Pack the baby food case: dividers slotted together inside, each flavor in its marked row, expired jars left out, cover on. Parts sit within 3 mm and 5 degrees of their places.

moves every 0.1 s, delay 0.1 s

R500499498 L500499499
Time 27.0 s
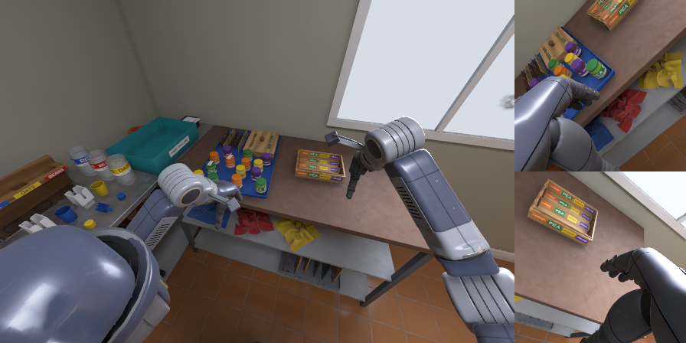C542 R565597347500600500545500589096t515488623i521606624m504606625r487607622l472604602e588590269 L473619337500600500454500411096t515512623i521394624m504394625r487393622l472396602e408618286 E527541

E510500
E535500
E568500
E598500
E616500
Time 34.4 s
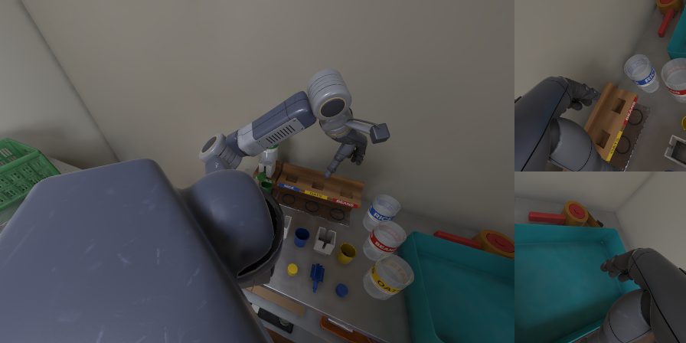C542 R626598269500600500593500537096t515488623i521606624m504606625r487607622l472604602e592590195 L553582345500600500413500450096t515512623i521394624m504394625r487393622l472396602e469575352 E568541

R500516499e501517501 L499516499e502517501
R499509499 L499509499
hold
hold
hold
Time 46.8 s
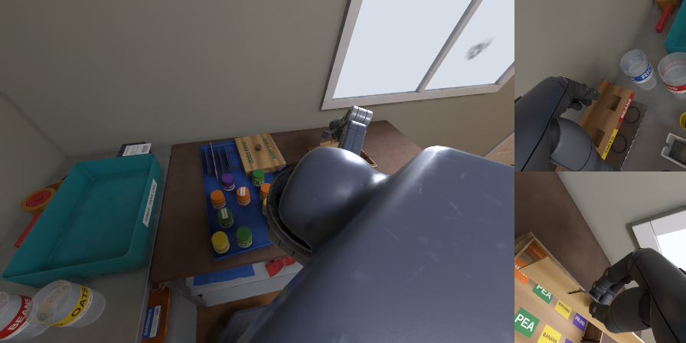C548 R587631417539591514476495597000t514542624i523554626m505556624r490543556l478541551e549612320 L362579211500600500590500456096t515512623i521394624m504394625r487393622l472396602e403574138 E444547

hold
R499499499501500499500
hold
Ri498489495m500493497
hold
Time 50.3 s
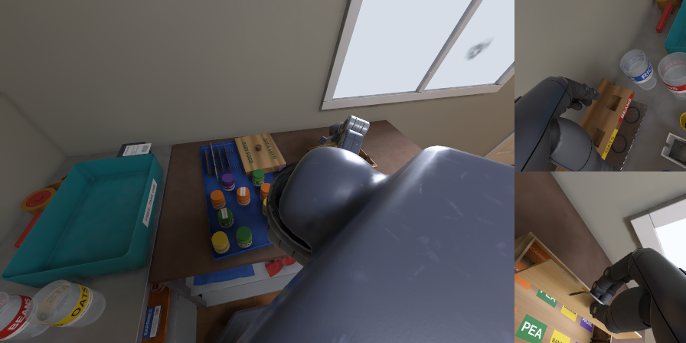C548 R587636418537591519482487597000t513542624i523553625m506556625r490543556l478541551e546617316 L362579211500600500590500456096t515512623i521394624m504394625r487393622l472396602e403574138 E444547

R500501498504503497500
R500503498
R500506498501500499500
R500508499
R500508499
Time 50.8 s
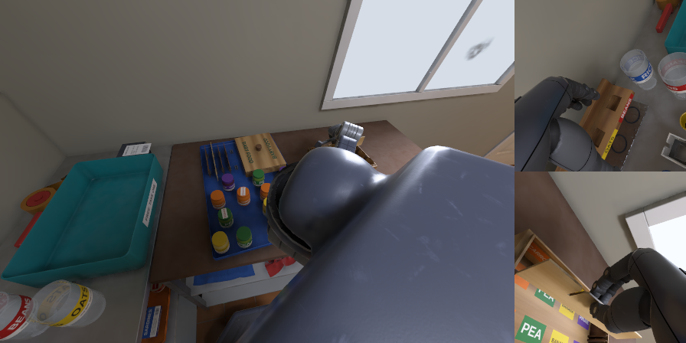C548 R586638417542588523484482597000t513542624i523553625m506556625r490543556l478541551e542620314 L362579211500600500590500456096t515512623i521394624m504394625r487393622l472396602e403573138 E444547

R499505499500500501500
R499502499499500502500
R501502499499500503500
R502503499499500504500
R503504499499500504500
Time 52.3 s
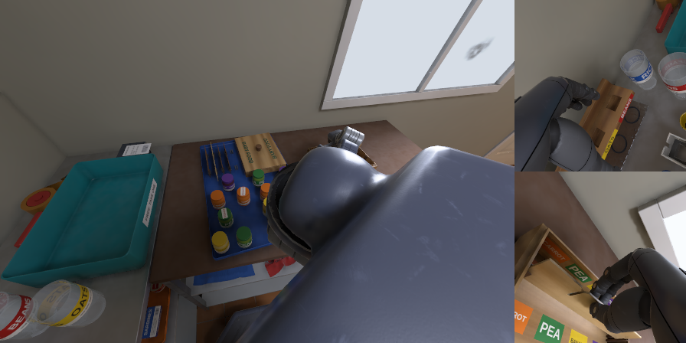C548 R587646417535591520486484598000t514542624i523553625m506556625r490543556l478541551e542619315 L361579211500600500590500456096t515512623i521394624m504394625r487393622l472396602e403573138 E444547

R501511499
R500506499
hold
hold
hold
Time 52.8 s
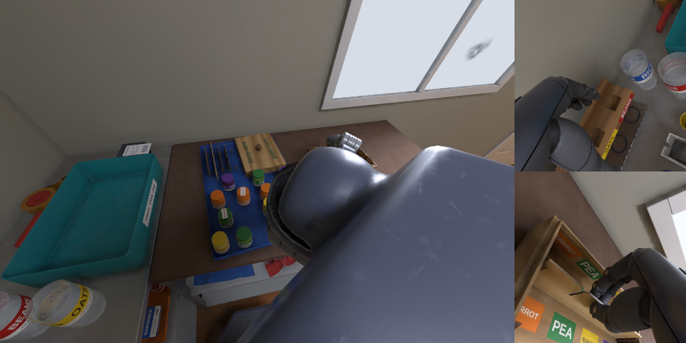C548 R587651418535591521486483598000t514542624i523553625m506556625r490543556l478541551e542620314 L362579211500600500590500456096t515512623i521394624m504394625r487393622l472396602e403573138 E444547

Rt506513495i499493497m500493496
R501499499t502504499i500498499m500498499
Rt500499500i500501500m500501500
Rt500498500i499502500m499502500
Rt500497500i500503500m500503500
Rt500496500i500504500m500504500
Rt500496500i500503500m500502500r500499501l500500501
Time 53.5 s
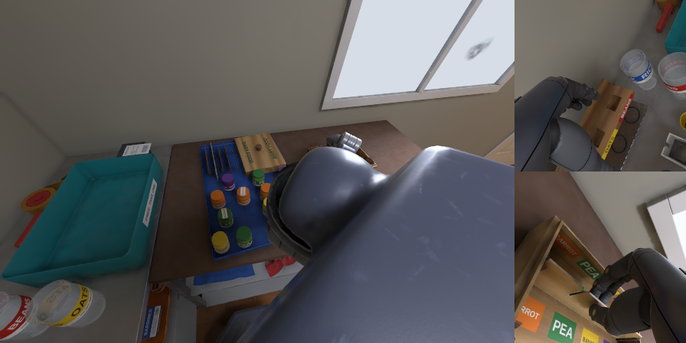C548 R587651417535591521486484598004t513539624i523557625m506559625r490543556l478541551e542620314 L362579211500600500590500456096t515512623i521394624m504394625r487393622l472396602e403573138 E444547

R500497499t501496500i500502500r500498503l500500503
R500489499m500499500r500497504l500499503
R499479499500498500500t501498500i501501500r500499506l501498505
R493467499500492500500r500499504l500499503
R484462498499486501500l500500503
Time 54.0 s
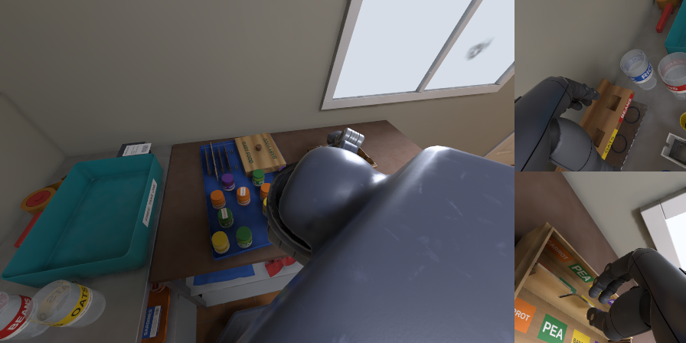C548 R586645417534591521483484597011t514534624i523560625m506560625r490541562l478540556e542620314 L362579211500600500590500456096t515512623i521394624m504394625r487393622l472396602e403573138 E444547

R469470496498483502500r500500502l500500502
R456483494498481502500r500500502
R450493494498481502500r500500502
R448498495498482502500r500500502l501500501
R447500495497482502500
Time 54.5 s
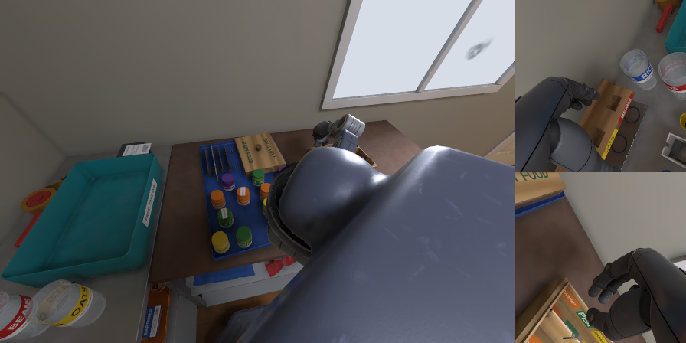C548 R565633416524593529452486587011t514534624i524560625m506560625r490540565l478540558e542619315 L361579211500600500590500456096t515512623i521394624m504394625r487393622l472396602e403573138 E444547

R449499495497482502500
R449499495498483502500l500499501
R449500494498483501500
R449500494497482501500
R448499495497482501500
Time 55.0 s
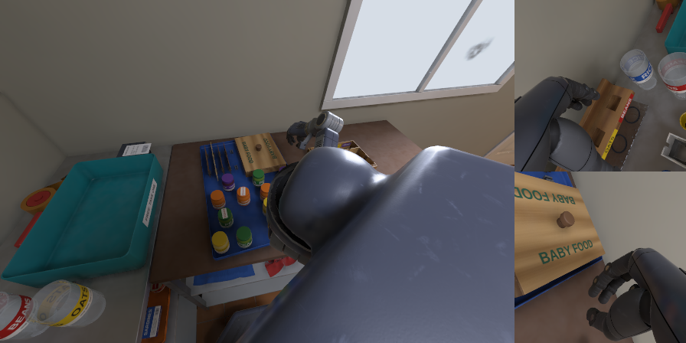C548 R535634413512595530426488566011t514534624i524560625m506560625r490540566l479539560e537621316 L362579211500600500590500456096t515512623i521394624m504394625r487393622l472396602e403573138 E444547

R448499496498483501500
R449499495498483501500
R449499495497483500500e494494511
R449499495497483500500
R449499495498483500500
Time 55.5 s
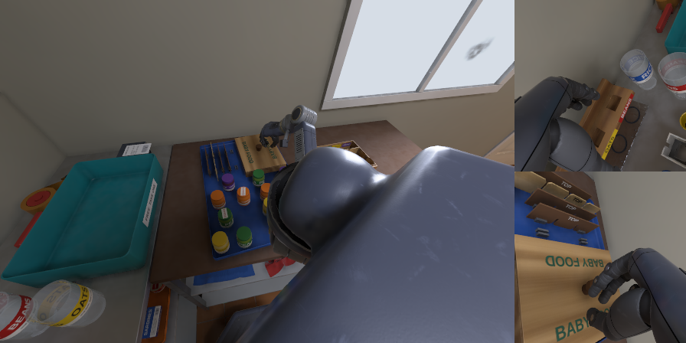C548 R506633411502596527408491539011t514534624i524560625m506560625r490540566l479539560e533619321 L362579211500600500590500456096t515512623i521394624m504394625r487393622l472396602e403573138 E444547

R448500495498483500500
R448499496498483500500
R448499496498482500500
R449499495498483500500
R449499495498483499500
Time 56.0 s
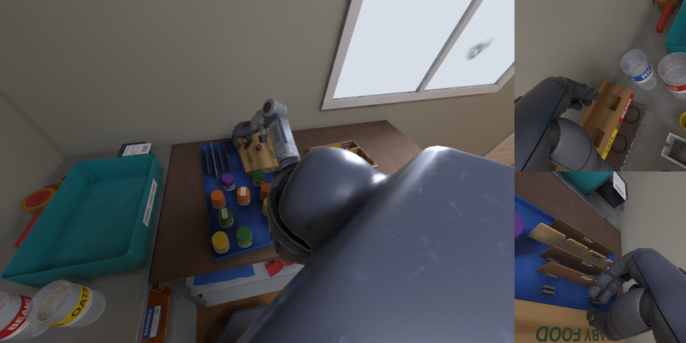C548 R476634409494597522401493507011t514534624i524560625m506560625r490540566l479539560e525613330 L362579211500600500590500456096t515512623i521394624m504394625r487393622l472396602e403573138 E444547

R448499495498483499500
R449501495498483499500
R456509496498485499500
R465517497499488500500
R480519498500493500500
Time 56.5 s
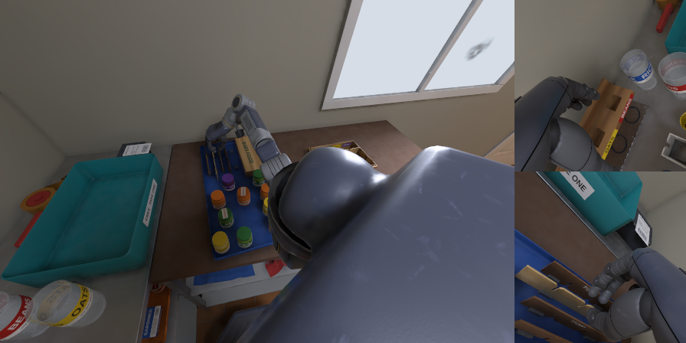C548 R449637407491598516403495477011t514534624i524560625m506560625r490540566l479539560e511602340 L362579211500600500590500456096t515512623i521394624m504394625r487393622l472396602e403573137 E444547

R494517499
R501510499
hold
hold
hold
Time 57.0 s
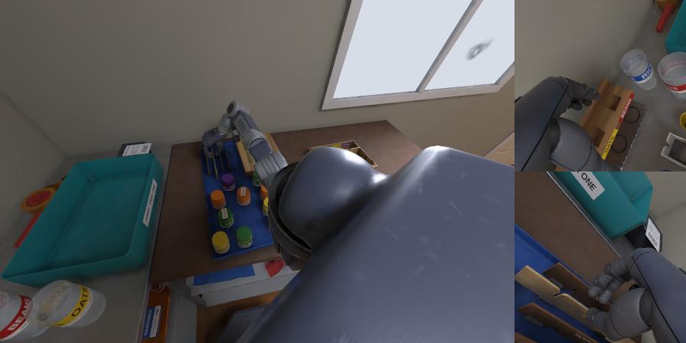C548 R445643406490598515404495473011t514534624i524560625m506560625r490540566l479539560e507601341 L362579211500600500590500456096t515512623i521394624m504394625r487393622l472396602e403573137 E444547

R501506499
R502512499
R502514499
R501513500
R501512499
R501510499
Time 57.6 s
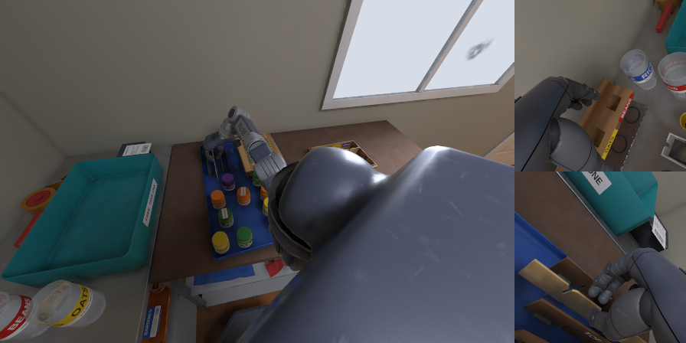C548 R446649406490598515404495473011t514534624i524560625m506560625r490540566l479539560e506602340 L362579211500600500590500456096t515512623i521394624m504394625r487393622l472396602e403573137 E444547

R501506499
hold
hold
hold
Rt501503500i500496500m500495500
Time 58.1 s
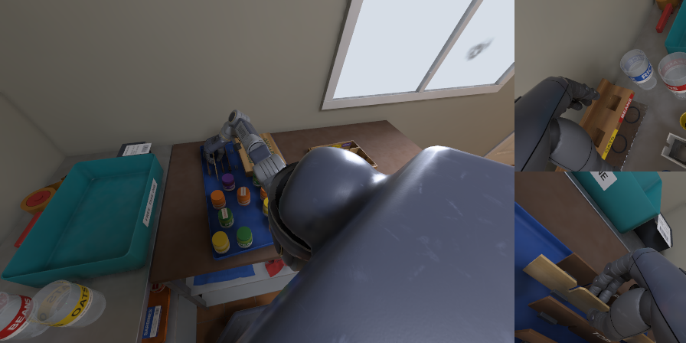C548 R446652406490598515404495473011t514534624i524560625m506560625r490540566l479539560e506602340 L362579211500600500590500456096t515512623i521394624m504394625r487393622l472396602e403573137 E444547

R501500500
Rt500503501i500495500m500495500
Rt500503501i500495500m500499500
Rt500504500i499500500
Rt500506500i499501500
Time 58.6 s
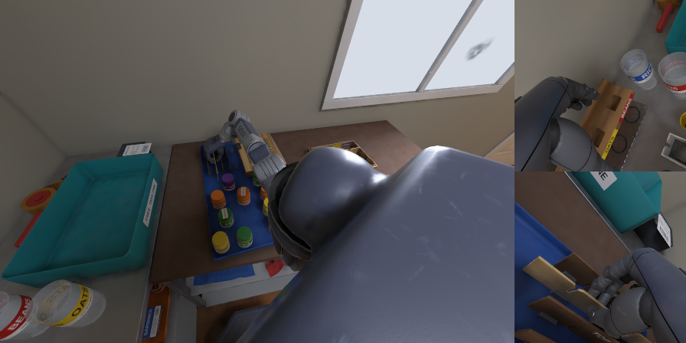C548 R446652407490598515404495473004t515537625i524556626m506556626r490540566l479539560e506602340 L362579211500600500590500456096t515512623i521394624m504394625r487393622l472396602e403573137 E444547

Rt500503499i499497499m500497499
R501498499t501509496i499492498m500493497r500500498l500501498
R501490499t502515493i498489496m499490495r500500497l501500497
R501479499t502518492i498489496m499490495r500500497l501501497
R501464499r500500497l501501497e505492506
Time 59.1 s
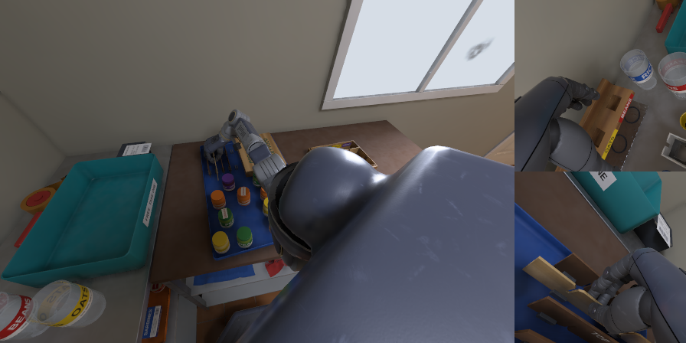C548 R446651406490598515404495473000t515541624i524554626m506555625r490540564l479539558e506602340 L362579211500600500590500456096t515512623i521394624m504394625r487393622l472396602e403573137 E444547

R502455499500501500500r500500497e507490507
R508456499500507500500r500500497l500500498
R517464498500513501500r500500497l500500498
R533479498500515501500
R548493498500516500500r500501497l500501498
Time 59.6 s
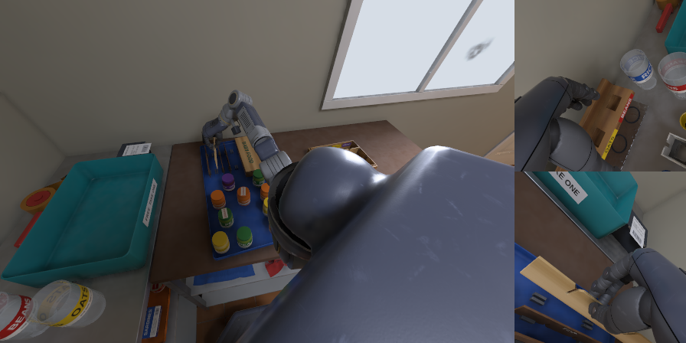C548 R450630406492598517402495483000t515541624i524554625m506554625r490540560l479540554e512602340 L362579211500600500590500456096t515512623i521394624m504394625r487393622l472396602e403573137 E444547

R554499498501516500500
R554500498501516500500
R553500498501516500500r499501499l500501498
R552500498500516499500
R553499498500516499500
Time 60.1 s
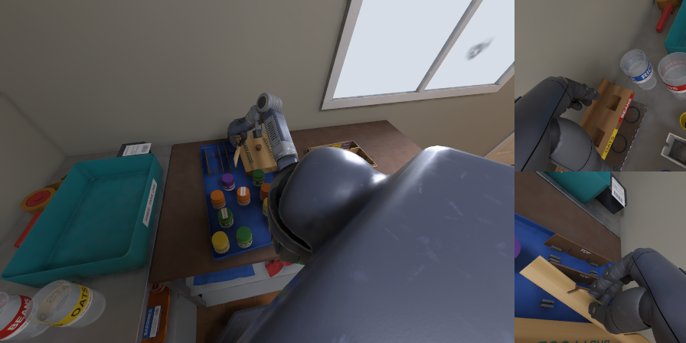C548 R478628406497598520401494514000t515541624i524554625m506554625r490541557l478541552e525613330 L362579211500600500590500456096t515512623i521394624m504394625r487393622l472396602e403573137 E444547

R553499499501516499500i497490496r500502499
R553500499501515499500e517507485
R553500498500515500500
R554499498500516500500
R553499498501516499500
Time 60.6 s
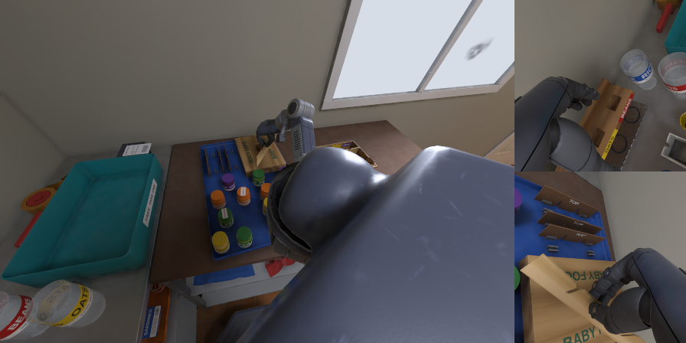C548 R507628405504598521410495543000t515542623i523554626m506554625r490543556l478542550e534618321 L362579211500600500590500456096t515512623i521394624m504394625r487393622l472396602e403573138 E444547

R553500498501516499500
R553499499501516499500
R553499499500516499500
R553500499500516499500
R553499499501516499500
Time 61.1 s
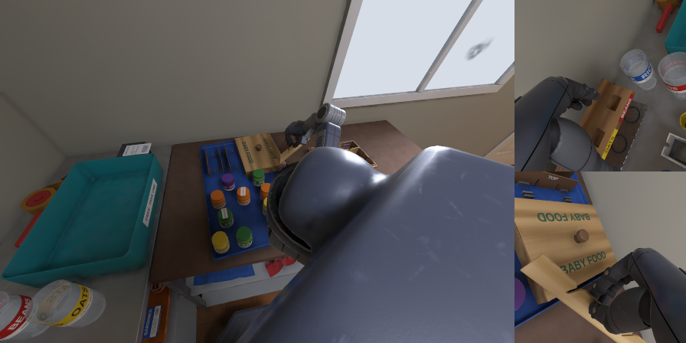C548 R537628404511597520427495568000t515542623i523554626m506554625r490543556l478542550e540620316 L362579211500600500590500456096t515512623i521394624m504394625r487393622l472396602e403573138 E444547

R553499498501516499500
R553499498501516499500e506496501
R553499499500516499500e505495504
R553500499500516498500e503494507
R553500499500516498500e505493506
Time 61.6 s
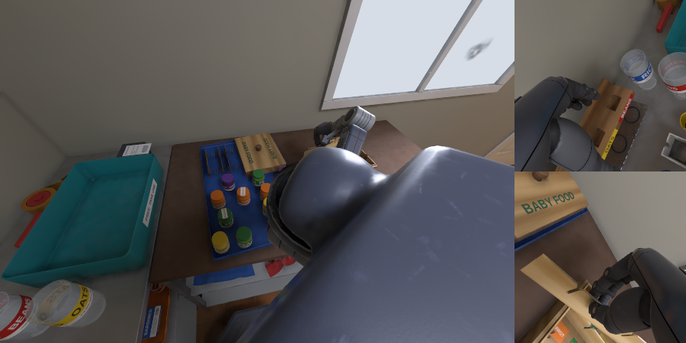C548 R566628404518597516452495587000t515542623i523554626m506554625r490543556l478542550e544618316 L362579211500600500590500456096t515512623i521394624m504394625r487393622l472396602e403574138 E444547

R549503499500515499500e504493506
R543507499501514499500e501495506
R526513499501509499500e498499502
R511515499
R503510499
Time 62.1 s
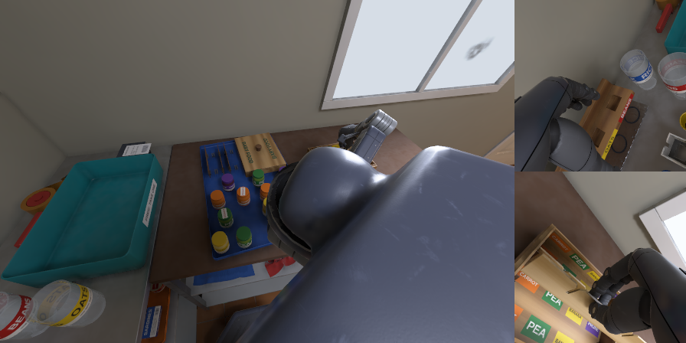C548 R590632403523597511475495597000t515542623i523554626m506554625r490543556l478542550e545615319 L361579211500600500590500456096t515512623i521394624m504394625r487393622l472396602e402574138 E444547

hold
hold
R500501499502499499500
R500502499503498498500
R500503499503498497500
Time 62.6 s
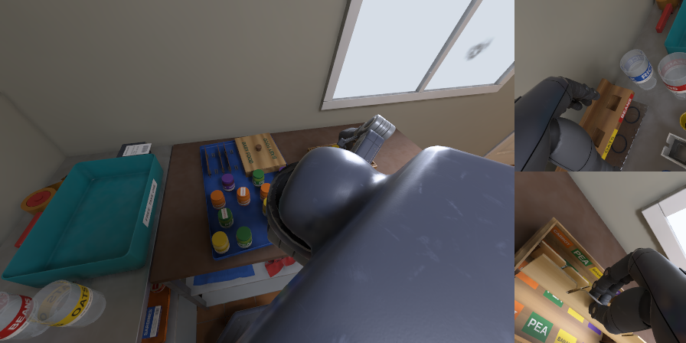C548 R591635403524596512475494597000t515542623i523554626m506554625r490543556l478542550e545616318 L361580211500600500590500456096t515512623i521394624m504394625r487393622l472396602e403574138 E444547

R500503499504499497500
R499506499
R500507499
R500508499t502516493i498489495
R500508499
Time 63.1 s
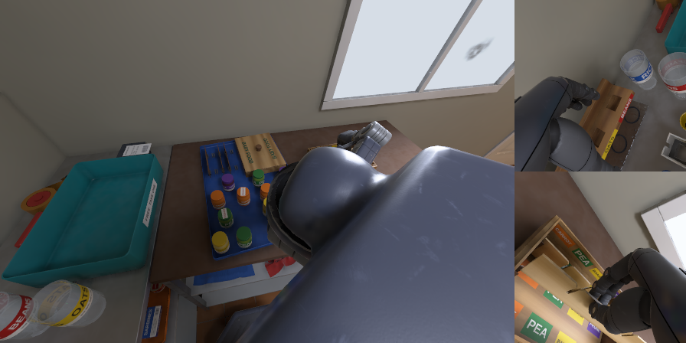C548 R591638403527595517473491596000t515542623i523554626m506554625r490543556l478542550e543619315 L361580211500600500590500456096t515512623i521394624m504394625r487393622l472396602e403574138 E444547

R499505499500499501500
R499502499500499502500
R501501499499500504500
R502503499499500505500
R503504499499500504500
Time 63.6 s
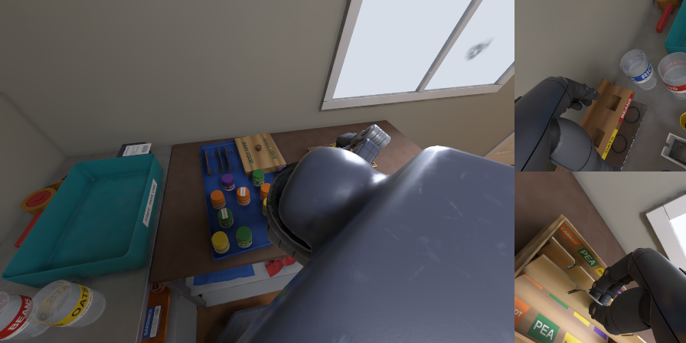C548 R590641403524596516473491596000t515541623i523554625m506554625r490543556l478542550e543619315 L361580211500600500590500456096t515512623i521394624m504394625r487393622l472396602e403574138 E444547

R503504500499500503500
R501502500
hold
hold
hold
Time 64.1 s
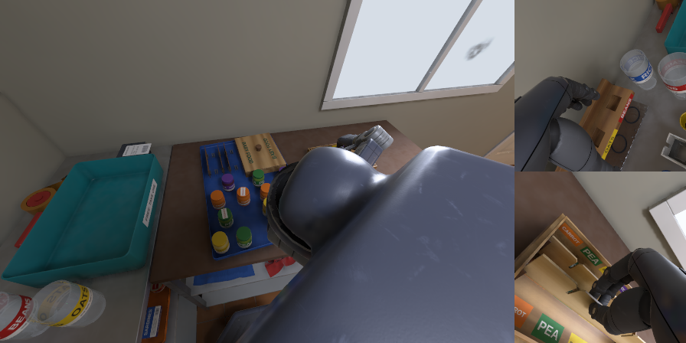C548 R591643403519597515473490596000t515541623i523554625m506554625r490543556l478542550e544617316 L361580211500600500590500456096t515512623i521394624m504394625r487393622l472396602e403574138 E444547

R501503499
R501508499
R501513499
R501515499
R501514499
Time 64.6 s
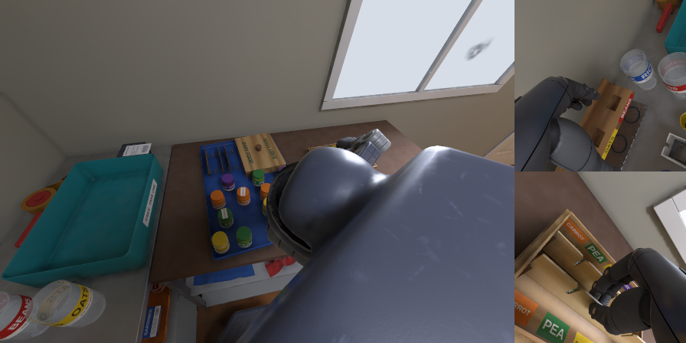C548 R591647403519597515473491596000t515541623i523554625m506554625r490543556l478542550e544618316 L361580211500600500590500456096t515512623i521394624m504394625r487393622l472396602e403574138 E444547

R501511499
R500506499
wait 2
Rt501509497i499495498m500496498
Rt501500500i500499500m500499500
R501499499t500498500i500501500m500501500
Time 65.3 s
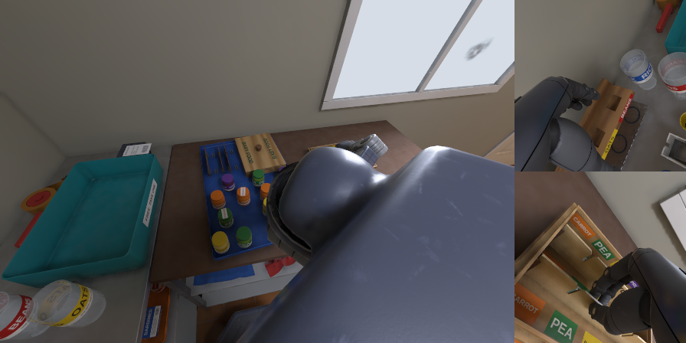C548 R591651403520597515473490596000t515541624i523554625m506554625r490543556l478542550e543619315 L361580211500600500590500456096t515512623i521394624m504394625r487393622l472396602e403574138 E444547

Rt500498500i500503500m500503500
Rt500497500i500504500m500504500
hold
Rt500497500i500503500m500503500r500499502l500499501
R500497499r500498506l501498505
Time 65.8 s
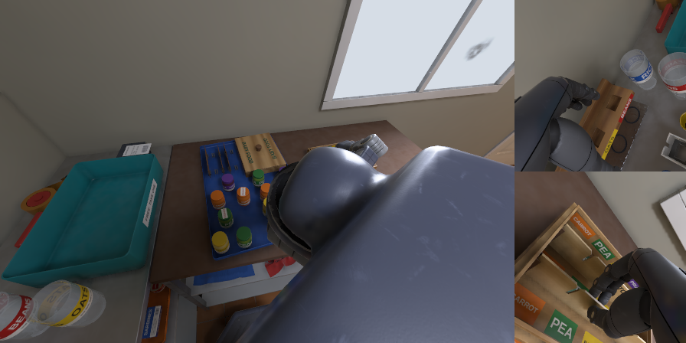C548 R591651403520597515473491596007t515536624i523558625m506558625r490543556l478542550e543619315 L361580211500600500590500456096t515512623i521394624m504394625r487393622l472396602e403574138 E444547

R500489499t500498500r500499504l500498504
R501480500501501500500r500497504l501499506
R501467500500505502500r500498504
R497459500499509503500t501499501i501500500l501499504
R481469501499513505500r500500502l500500502
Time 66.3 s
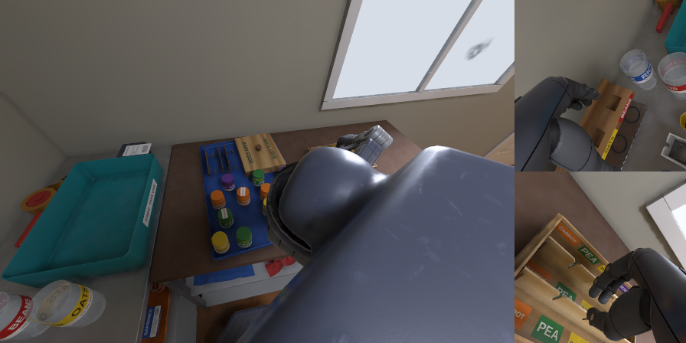C548 R591640404519597514479490597011t515534624i523560625m506560625r490539563l479539558e544618316 L361580211500600500590500456096t515512623i521394624m504394625r487393622l472396602e403574138 E444547

R463486503499515506500r500500502l500500501
R452496504499516506500
R449499505499516506500r500501501
R449500505500516506500
R450499504500516507500
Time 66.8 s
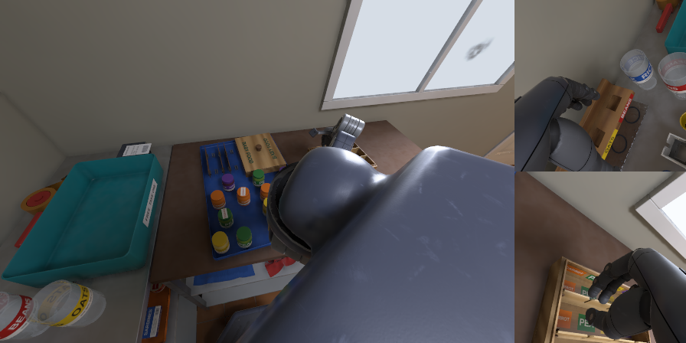C548 R568634406512599508508491599012t515533625i524560625m506560625r490540566l479539559e533622317 L362580211500600500590500456096t515512623i521394624m504394625r487393622l472396602e403574138 E444547

R450499504501516507500
R450500504501516506500
R450500504501516506500
R450499504502516506500
R449500504502516506500e484501501
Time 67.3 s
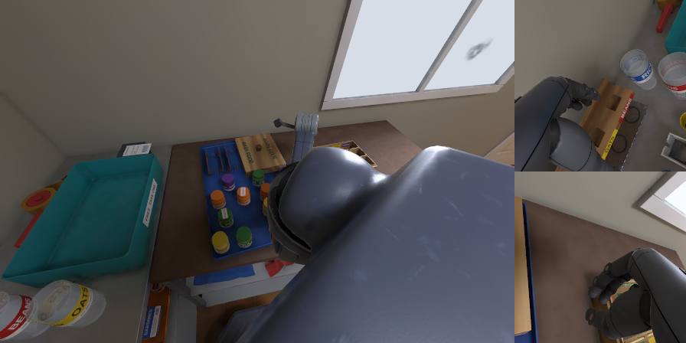C548 R540634409503600508539491592012t515533625i524560625m506560625r490540566l479539559e520626315 L362580211500600500590500456096t515512623i521394624m504394625r487393622l472396602e403574138 E444547

R449500504502516506500
R450499504503516506500
R450499504504516506500
R450500504504516506500
R449500504504516505500
